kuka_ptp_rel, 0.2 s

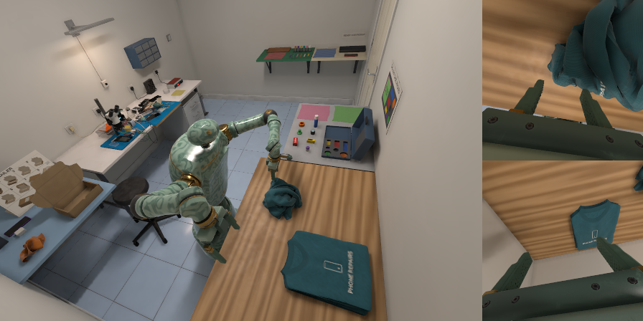R joints 12 128 23 76 160 -110 38, 490 -494 1207, 38 0 -92, -1 100 0, 110. L joints 118 32 -96 109 135 -106 110, 479 107 917, -1 0 -100, 0 -100 0, 62. Torso joints 196. Base. Camera 742 -780 1884, -35 66 -67, 93 35 -14

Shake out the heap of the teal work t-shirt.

R: PTP_REL {A1 0.13, A2 -0.06, A3 -0.04, A4 0.06, A5 0.00, A6 -0.05, A7 0.03}
L: PTP_REL {A1 -3.01, A2 2.16, A3 -0.28, A4 -1.79, A5 -3.29, A6 0.48, A7 -4.00}
